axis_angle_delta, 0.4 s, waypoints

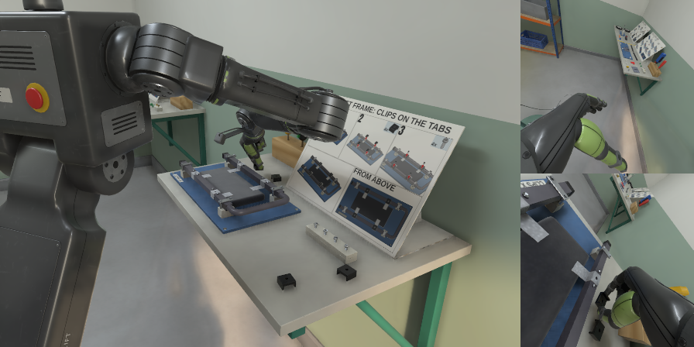R 527 -192 46, 26 -27 -93, 73 68 1, 11, tips 15 29 124, 16 67 125, 7 44 64, -10 41 57, -21 41 52. L 333 481 368, 57 -51 -64, -45 -85 27, 96, tips 15 12 123, 21 -106 124, 4 -106 125, -13 -107 122, -28 -104 102. Base. Camera -515 -598 467, 87 33 -37, 36 -93 0

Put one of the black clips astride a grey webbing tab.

right position: -2.0 1.8 3.2; rotation: 0.66 0.57 0.49 17.1; gripper: 0.0; thumb: 0.1 1.3 -0.4; index: 0.1 -1.4 -0.4; middle: 0.0 0.1 -0.2; ring: 0.0 0.0 0.0; little: 0.0 0.0 0.0
left position: 0.0 0.0 0.0; rotation: 0.83 -0.56 0.02 0.1
base: 0.0 0.0 0.0
